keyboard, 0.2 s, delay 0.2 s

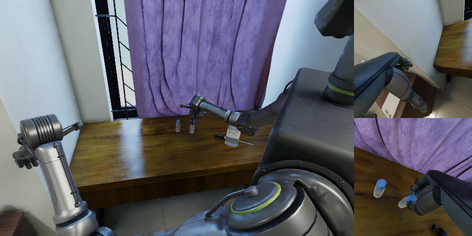R 141 795 1184, -1 100 0, 17 0 99, 16, tips 18 39 148, 28 72 149, 8 72 148, -12 51 67, -26 50 61. L -403 526 475, 0 100 0, 84 0 -54, 114, tips 18 13 147, 25 -124 148, 5 -124 149, -15 -125 145, -33 -123 122. Camera 1638, 2 54 84, 100 -4 0

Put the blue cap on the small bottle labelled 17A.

R> e14 x15
